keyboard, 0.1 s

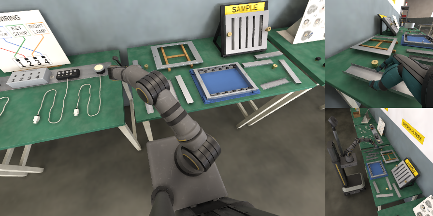R -164 560 615, -18 71 69, 97 0 25, 20, tips 13 16 104, 13 60 105, 5 37 54. Base. Camera 602, 0 87 50, 100 0 0

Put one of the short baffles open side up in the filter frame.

> d20 r6 s4 x15
